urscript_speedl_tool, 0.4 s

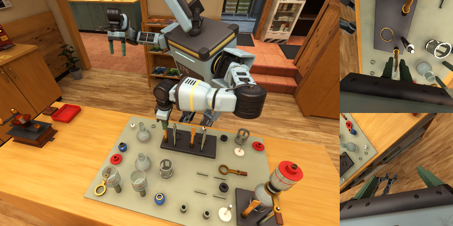R -333 420 1016, -6 95 -30, -79 14 60, 110. L -28 588 546, -1 100 0, -26 0 -97, 18. Base. Camera 750, -1 68 73, 100 1 0

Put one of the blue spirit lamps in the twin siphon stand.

speedl(in_tool([0.000, 0.000, 0.000, 0.00, 0.00, 0.00]), a=5) # right
rq_move(0) # right
speedl(in_tool([0.004, 0.023, -0.131, 0.00, 0.00, -0.03]), a=5) # left
rq_move(213) # left
set_base([0.000, 0.000, 0.000])
